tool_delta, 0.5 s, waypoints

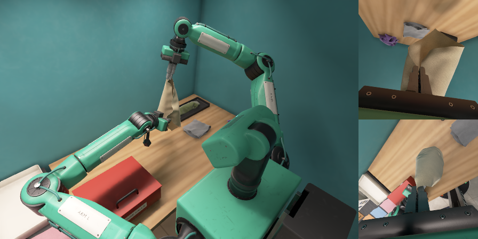R -30 413 851, -24 97 -9, 95 25 18, 2. L -35 611 789, 48 49 73, -83 -1 55, 2. Base. Camera 841, 2 61 79, 100 -3 0

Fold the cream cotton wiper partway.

R517492522501501560501 L487468462469510479501
